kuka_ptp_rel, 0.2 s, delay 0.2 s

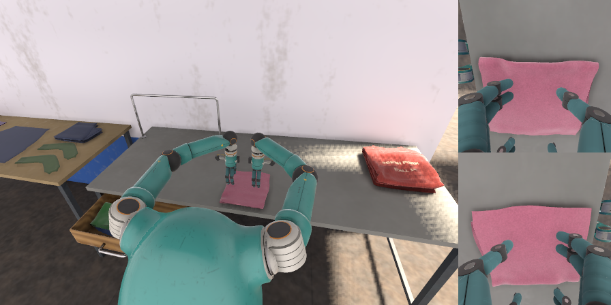R joints 102 38 -65 66 83 -94 -131, 610 -90 879, 0 0 -100, -100 0 0, 69, tips 0 -44 145, 12 42 146, -12 42 146. L joints 106 31 -70 59 -94 92 50, 610 43 877, 0 0 -100, 100 0 0, 69, tips 0 44 145, 12 -42 146, -12 -42 146. Torso joints 416. Base. Camera -332 -224 1683, 80 23 -55, 24 -97 -6

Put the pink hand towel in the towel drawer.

R: PTP_REL {A1 -0.53, A2 -0.81, A3 -0.24, A4 -0.68, A5 -0.54, A6 0.73, A7 -0.06}
R: GRIP(69.0)
L: PTP_REL {A1 -0.68, A2 -0.31, A3 -0.28, A4 -0.40, A5 -0.41, A6 -0.78, A7 0.21}
L: GRIP(69.8)
